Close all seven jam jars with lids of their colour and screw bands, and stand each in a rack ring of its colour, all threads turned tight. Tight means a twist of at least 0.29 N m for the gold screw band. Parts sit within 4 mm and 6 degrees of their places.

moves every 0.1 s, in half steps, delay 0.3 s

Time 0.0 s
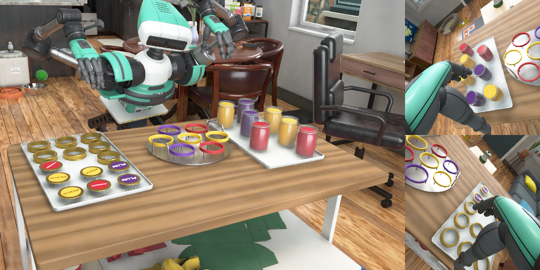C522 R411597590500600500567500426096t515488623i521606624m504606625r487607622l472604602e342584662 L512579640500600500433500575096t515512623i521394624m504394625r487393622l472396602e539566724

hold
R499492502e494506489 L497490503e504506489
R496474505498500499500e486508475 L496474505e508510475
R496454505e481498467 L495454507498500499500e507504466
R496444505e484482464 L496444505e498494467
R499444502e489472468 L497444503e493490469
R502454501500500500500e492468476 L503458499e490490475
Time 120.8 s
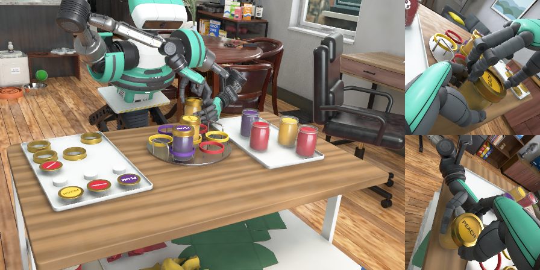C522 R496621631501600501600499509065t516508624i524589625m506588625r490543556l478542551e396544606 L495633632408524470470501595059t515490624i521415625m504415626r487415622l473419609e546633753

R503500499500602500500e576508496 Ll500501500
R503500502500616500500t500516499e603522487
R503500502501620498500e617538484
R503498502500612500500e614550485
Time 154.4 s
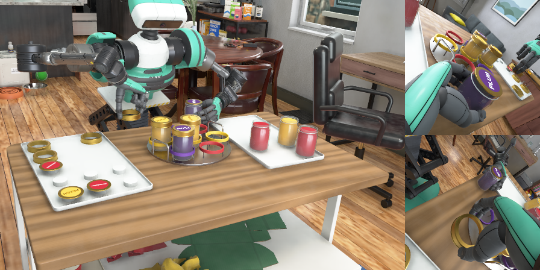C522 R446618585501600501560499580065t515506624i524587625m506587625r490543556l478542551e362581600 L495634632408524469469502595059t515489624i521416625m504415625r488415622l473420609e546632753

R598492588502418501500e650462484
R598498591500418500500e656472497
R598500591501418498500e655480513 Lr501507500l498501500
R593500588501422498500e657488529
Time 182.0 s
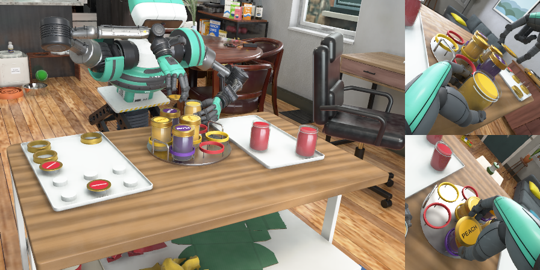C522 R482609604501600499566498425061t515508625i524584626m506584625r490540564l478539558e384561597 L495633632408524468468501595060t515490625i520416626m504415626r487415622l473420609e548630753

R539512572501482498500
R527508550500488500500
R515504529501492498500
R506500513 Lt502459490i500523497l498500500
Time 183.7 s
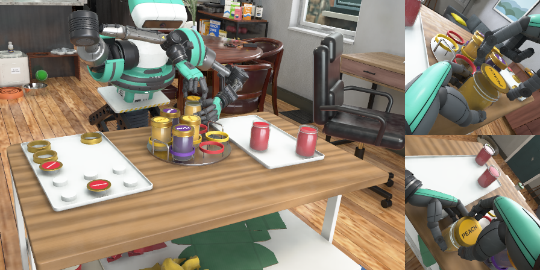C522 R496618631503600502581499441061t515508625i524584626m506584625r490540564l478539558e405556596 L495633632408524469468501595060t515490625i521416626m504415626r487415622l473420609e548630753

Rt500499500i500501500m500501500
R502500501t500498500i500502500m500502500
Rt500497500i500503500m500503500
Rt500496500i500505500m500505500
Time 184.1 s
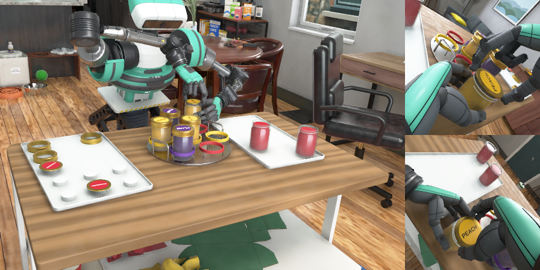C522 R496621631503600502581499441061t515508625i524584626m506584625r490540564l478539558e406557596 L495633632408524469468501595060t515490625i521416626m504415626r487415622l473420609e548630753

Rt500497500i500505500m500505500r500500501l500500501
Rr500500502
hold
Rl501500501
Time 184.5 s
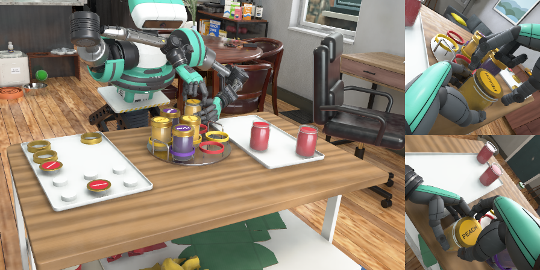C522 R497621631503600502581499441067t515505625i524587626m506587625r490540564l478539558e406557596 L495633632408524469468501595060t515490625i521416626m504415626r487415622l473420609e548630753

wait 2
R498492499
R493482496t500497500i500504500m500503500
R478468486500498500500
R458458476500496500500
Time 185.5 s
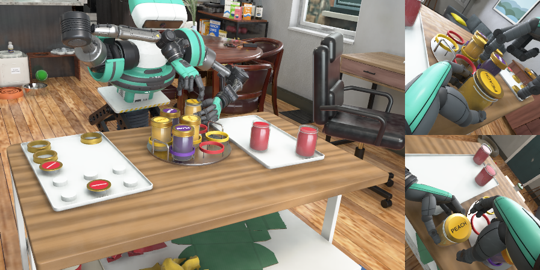C522 R491614628503600502582498443078t515500625i524594626m506593625r490540566l479539559e399557596 L495633632408524469468501595060t515490625i521416626m504415626r487415622l473420609e548630753

R393454437499492502500 Lt500459490m501514498
R393464434499492502500
R390480435499492502500
R390498435499492502500
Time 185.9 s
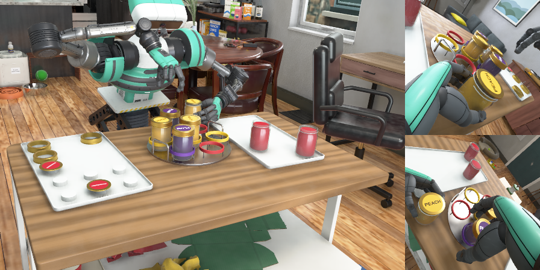C522 R471604616503600501585498447078t515500625i524594626m506594625r490540566l479539559e373568598 L495633632408524468468501595060t515490625i521416626m504415626r487415622l473420609e548630753

R393522437499492502500
R398544440499492502500
R405566444500492504500e445594583
R410578448498492503500
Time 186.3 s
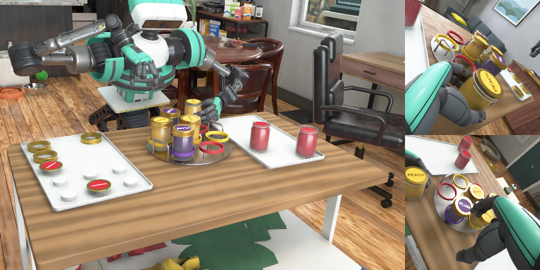C522 R449601603503600500588497452078t515500625i524594626m506594625r490540566l479539559e351586608 L495633632408524468468500595060t514490625i521416626m505415626r487415622l473420609e548629753

R415584448499492502500
R414586450499492502500
R419580453499492502500e486548574
R427572458498492503500
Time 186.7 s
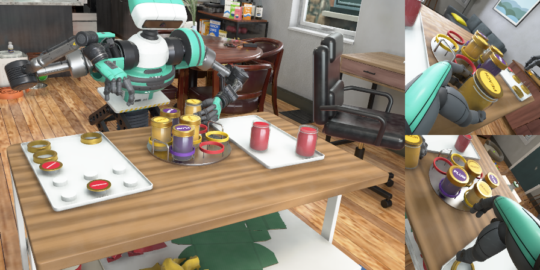C522 R430614592503600500590497457078t515500625i524594626m506594625r490540566l479539559e339605625 L495633632408524468468500595060t514490625i521416626m505415626r487415622l473420609e548629753

R447554468
R465536480499498502500
R483516489
hold
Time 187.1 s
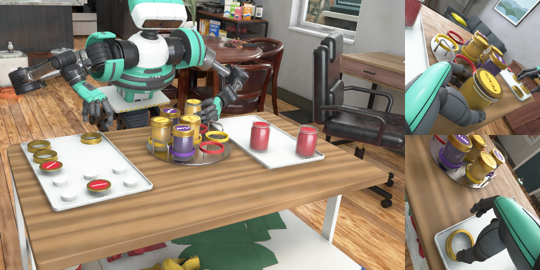C522 R414630583502600500593498462078t515500625i524594626m506594625r490540566l479539559e336615641 L495633632408524468468500595060t514490625i521416626m505415626r487415622l473420609e548629753

hold
hold
R502504501
R502512501
R502522501500498500500
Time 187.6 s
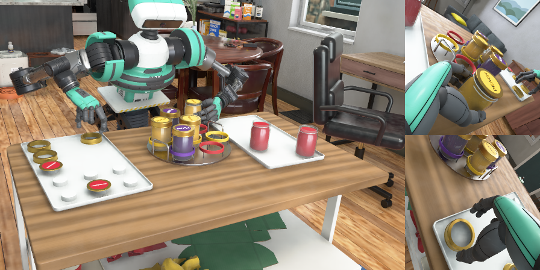C522 R411634581502600499593498463078t515500625i524594626m506594625r490540566l479539559e335616645 L495633632408524468468500595060t514490625i521416626m505415626r487415622l473420609e548629753

R503528499497498501500
R503530499e501508510
R502528501e501510510
R500518500
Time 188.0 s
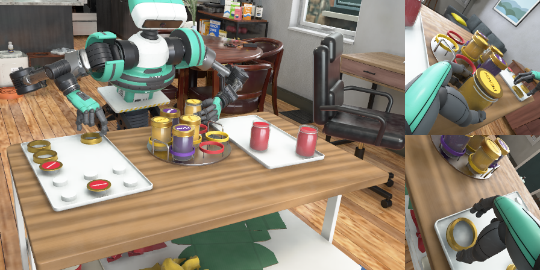C522 R411637581502600499593498463078t515500625i524594626m506594625r490540566l479539559e335616645 L495633632408524468468500595060t514490625i521416626m505415626r487415622l473420609e548629753

R500510500
Lt502460490
hold
hold
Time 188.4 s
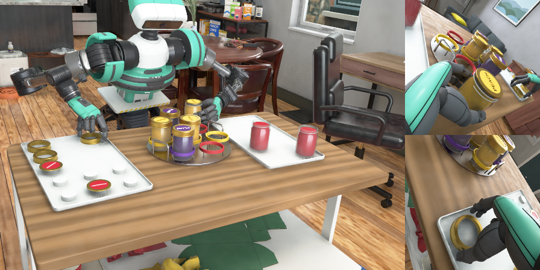C522 R412642580502600498593498463078t515500625i524594626m506594625r490540566l479539559e335617647 L495633632408524468468500595060t514490625i521416626m505415626r487415622l473420609e548630753

Rt500503500i500496500m500495500
Rt500509500i500491500m500489500
Rt500510500i500490500
Ri500497500m500495500
Rt500500499i500502500m500499500
Rt500505500i500499500m500497499r500500499l500500499
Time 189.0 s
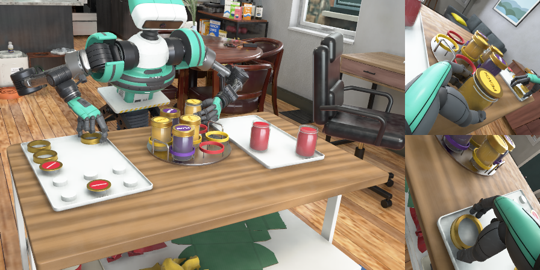C522 R412642580502600498593498463071t515503625i524590626m506589625r490540566l479539559e335617647 L495633632408524468468500595060t514490625i521416626m505415626r487415622l473420609e548630753

Rt500511500i500496500m500494499r500500497l500500497
Rt500513501i499495500m500493499
Rt500514500i499494500m500492499r500500497
Rt500513500r500500497l501501498
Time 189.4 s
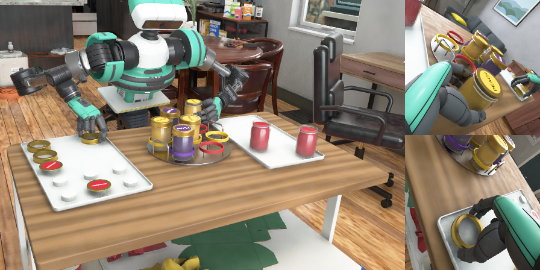C522 R412642580502600498593498463068t515504624i524588626m506587626r490540566l479539559e335617647 L495633632408524468468500595060t514490625i521416626m505415626r487415622l473420609e548630753

Rm500491499l501501498
Rr500500497l501501498
Rl500500498 Ll500500499
Ri500494500m500492499r500501497l500500498
R500492500
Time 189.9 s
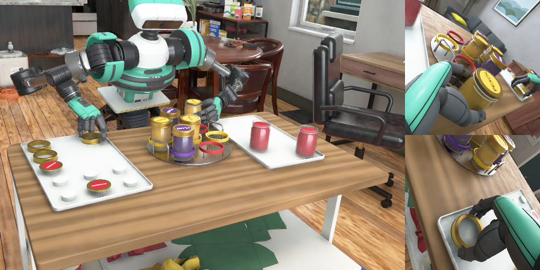C522 R412642580502600498593498463065t515506625i523587626m506586625r490540561l479540555e335617647 L495633632408524468468500595060t514490625i521416626m505415626r487415622l473420609e548630753

R503484502500498500500r500501498l500501498
R513470509500486500500
R530460519502470501500
R553454532502448501500r499501499l500501499e512480432
R574452545500428500500
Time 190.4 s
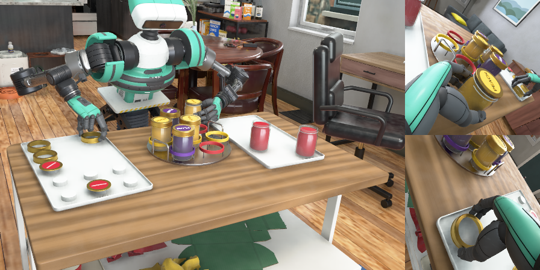C522 R412640580502600498593498464065t515506625i524587626m506586625r490541558l479540552e335617647 L495633632408524468468500595060t514490625i521416626m505415626r487415622l474420608e548630753

R588452551500414500500
R594454557502408501500r500502499 Li500523496l498500501
R598454558502406501500
R597456560502406501500
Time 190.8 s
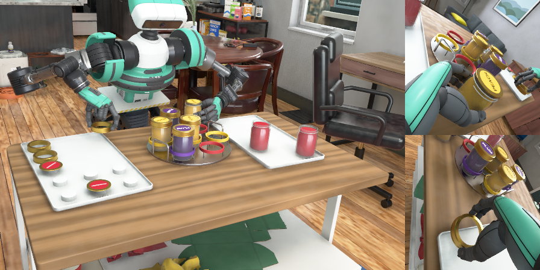C522 R421632586502600499600498496065t515506625i524587626m506586625r490542556l478542551e337613635 L495633632408524468468500595060t514490625i521416626m505415626r487415622l474420608e548629753

R598456558501406498500
R599456561501404498500e619384410
R600460559501404498500e643384425
R600464559500406500500
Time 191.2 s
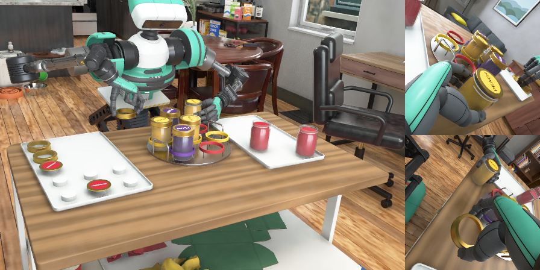C522 R440622598501600499582500558065t515506625i524587626m506586625r490543556l478542551e348594611 L495633632408524468468500595060t514490625i521416625m505415626r487415622l473420609e548629753

R602478563502406501500
R604486564500406500500e683450474
R606496565500404500500e686464495
R604498564501406498500e685478516
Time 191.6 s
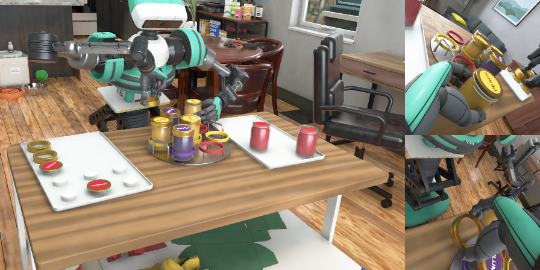C522 R460614610501600500528499596065t515506625i524587626m506586625r490543556l478542551e375571595 L495633632408524468468501595060t514490625i521416625m505415626r487415622l473420609e548629753

R598502562501412498500e672494531
R588500556500422500500e651498546
R566500542500440500500
R544500528498460499500
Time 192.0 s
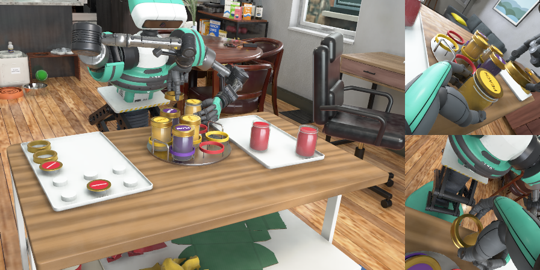C522 R481612622500600501463499593065t515506625i524587626m506586625r490543556l478542551e412564593 L495633632408524468468501595060t515490625i521416625m505415626r487415622l473420609e548629753

R520500513499480497500
hold
hold
hold
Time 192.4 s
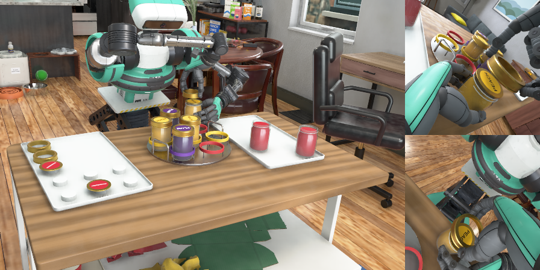C522 R495612631500600502427498568065t515506625i524587626m506586625r490543556l478542551e436564601 L495633632408524469468501595060t515490625i521416625m505415626r487415622l473420609e548630753

hold
R501504498t501515499i499493500m500491499
R501510498500502500500t501516499m500490499
R500520496
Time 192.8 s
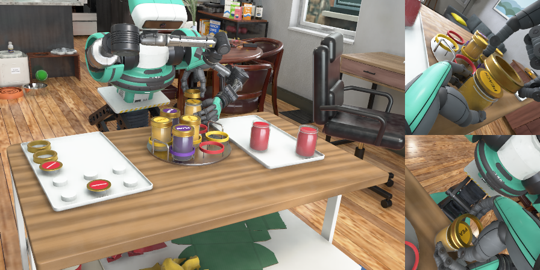C522 R496612632500600502425499566065t515506625i524587626m506586625r490543556l478542551e437564602 L495633632408524469468501595060t515490625i521416625m505415626r487415622l473420609e548630753

R499524497502502501500
R501526498
R500524500e503504499
R500518500500504500500
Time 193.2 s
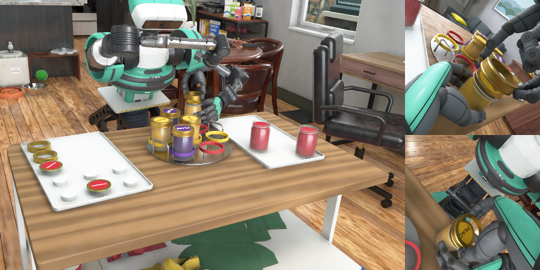C522 R496615631500600502425499567065t515506625i524586626m506586625r490543556l478542551e437566601 L495633632408524469468501595060t515490625i521416625m505415626r487415622l473420609e548630753

R500510500500514500500 Lt503459490l499500500
R500506500500544500500
R500504500498578499500
R500502500498604499500e419524456
